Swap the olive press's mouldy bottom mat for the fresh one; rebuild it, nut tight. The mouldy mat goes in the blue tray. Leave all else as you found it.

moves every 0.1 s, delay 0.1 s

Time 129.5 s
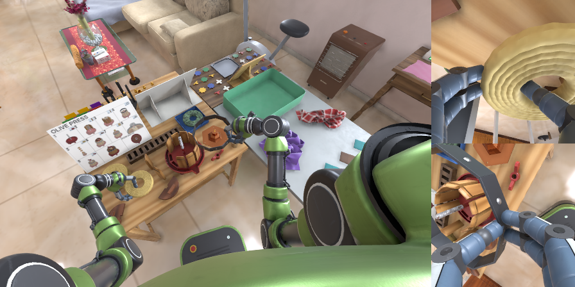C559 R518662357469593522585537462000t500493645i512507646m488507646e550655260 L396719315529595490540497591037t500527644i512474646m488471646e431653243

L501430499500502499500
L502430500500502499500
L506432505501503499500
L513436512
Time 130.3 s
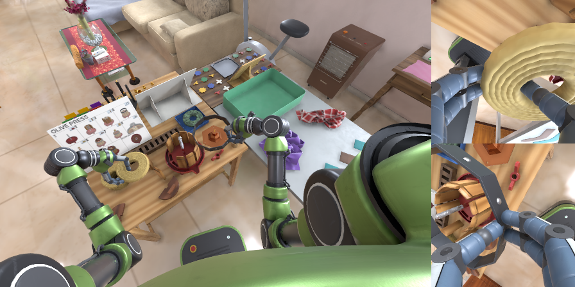C559 R518662357469593522585537462000t500493645i512507646m488507646e551655260 L406679325529595490545496589037t500527644i512474646m488471647e431652248

L549494546501502499500
L550497547501502499500
L550498547
L550499547502502499500
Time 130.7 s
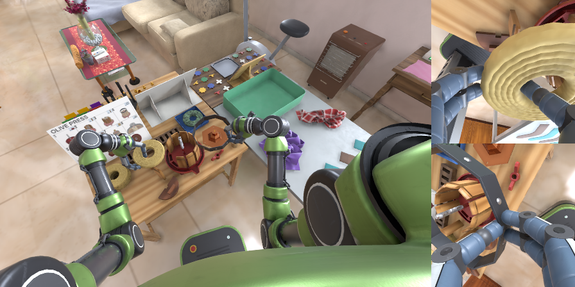C559 R518663357469593522585537462000t500493645i512507646m488507646e550655260 L420678338529595489547496588037t500527644i512474646m488471647e432651254

L550499547
L550499547502502499500
L547499544
L542498539502501499500t500478493i500517495m500523492
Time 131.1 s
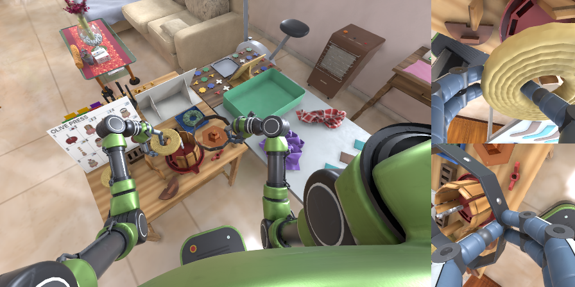C559 R518663357469593522585537462000t500493645i512507646m488507646e550655259 L438678356530595489550495587037t500527644i512474646m488471647e435647266

L531499529
L518498516
hold
hold
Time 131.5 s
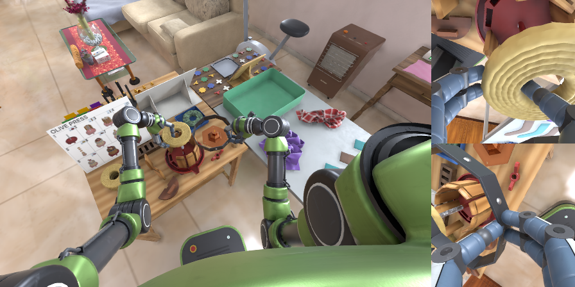C559 R518663357469593522585537462000t500493645i512507646m488507646e550655259 L446678363530595489550494586037t500527644i512475646m488472646e436645271

hold
hold
L500511499
L500524499
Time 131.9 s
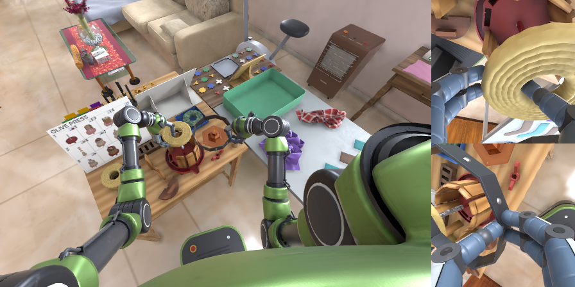C559 R518662357469592522585537462000t500493645i512507646m488507646e550655259 L446678364530595490550494586037t500527644i512475646m488472646e436645271

L501534498501500500500
L501537498
L501540498
L500542498
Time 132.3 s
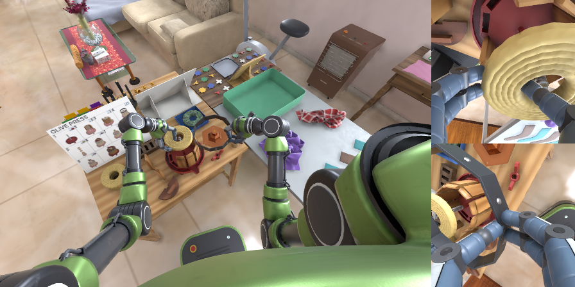C559 R518663357469593522585537462000t500493645i512507646m488507646e550655259 L446689364530595490550493586037t500527644i512475646m488472646e437646269

L500543498
L500544499
L500544499
L500544499
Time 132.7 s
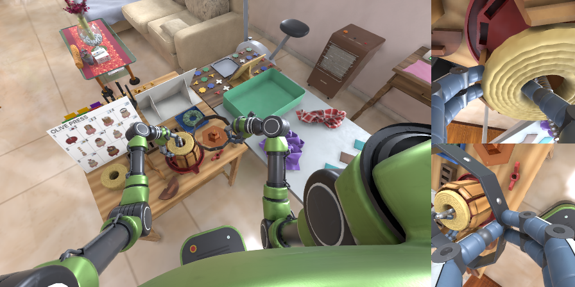C559 R518663357469592522585537462000t500493645i512507646m488507646e550655259 L447704364530595490550493586037t500527644i512475646m488472646e437646269

L500544499
L500542498
L500536499
L500528499
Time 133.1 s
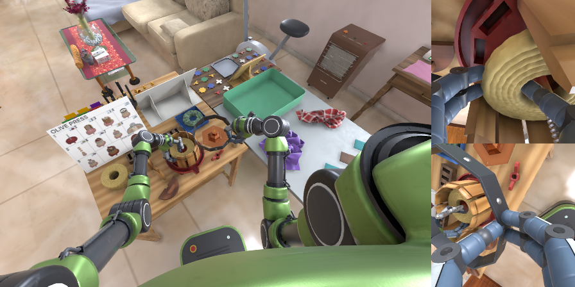C559 R518663357469592522585537462000t500493645i512507646m488507646e550655259 L447720364530595490550493586037t500527644i512475646m488472646e436644272

L500522499
L500517498
L500510498
L500505498
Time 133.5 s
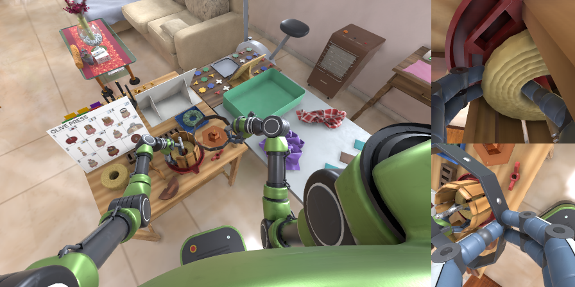C559 R518663357469592522585537462000t500493645i512507646m488507646e550655259 L447727364530595490550493586037t500527644i512475646m488472646e436643275

hold
hold
hold
L500500499t500482495i500512497m500517495
Lt500494499i500504499m500506499
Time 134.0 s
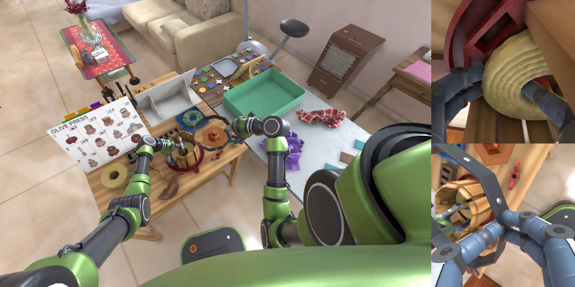C559 R518663357469592522585537462000t500493645i512507646m488507646e550655259 L447728364530595490550493586037t500528645i512475645m488472646e436643275

Lt500501500i500499500m500499500
Lt500502499i500498500m500498500
Lt500502499i500496500m500496500
hold
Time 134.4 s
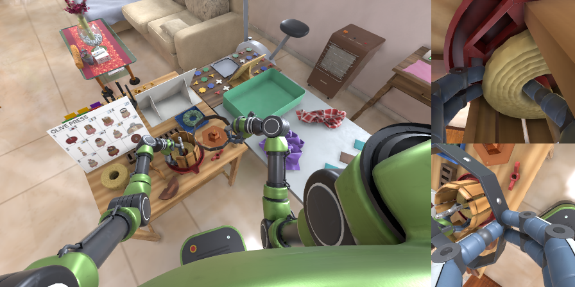C559 R518663357469592522585537462000t500493645i512507646m488507646e550655260 L446728364530595490550493586041t500530645i512474645m488471646e436642276

L501497499t500501500m500498500
L501491499t500501500m500501500
L501483499m500501500
L500472498t500502500
